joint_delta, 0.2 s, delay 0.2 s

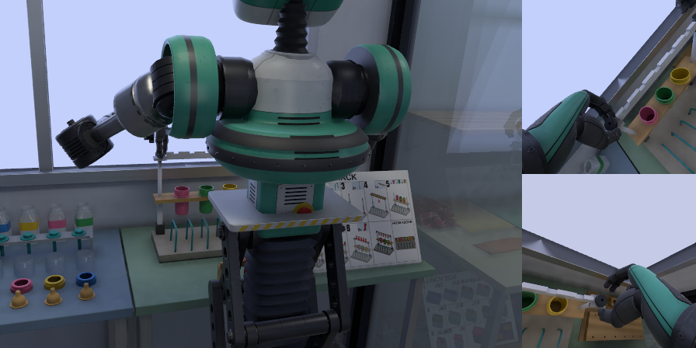R joints 54 27 -53 92 23 -91 62, 571 -126 315, 0 -1 -100, 95 -31 0, 38, tips 14 20 124, 24 73 126, 7 73 125, -9 40 66, -21 39 60. L joints 46 39 -45 92 47 -67 18, 569 172 289, 0 -1 -100, -95 32 0, 22, tips 20 -28 124, 23 -64 126, 6 -65 125, -10 -42 56, -22 -41 51. Torso joints 440. Base. Camera -944 391 724, 89 -33 -31, -32 -94 6

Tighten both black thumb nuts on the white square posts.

R500500500499500501500501t500500500i500500500m500501500r500500500l500500500 L498441487520297356818511t498506500i500492500m500492500r500501504l500500502 B500500500
